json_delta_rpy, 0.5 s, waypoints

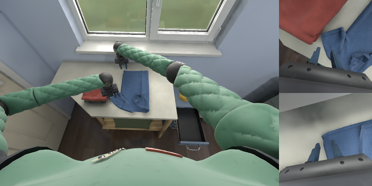R 896 141 849, 0 -6 -100, -3 -100 6, 37. L 584 204 865, 0 0 -100, 34 -94 0, 34. Base. Head 0 57. Camera 136 6 1638, 53 0 -85, 0 -100 0

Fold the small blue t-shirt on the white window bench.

{"right": {"position": {"x": -1.8, "y": 1.2, "z": -54.3}, "rotation": {"roll": 0.4, "pitch": 0.1, "yaw": 0.0}}, "left": {"position": {"x": 8.7, "y": 11.7, "z": -70.1}, "rotation": {"roll": -1.9, "pitch": -0.3, "yaw": 9.8}}, "head": {"pan": 0.1, "tilt": 0.0}}
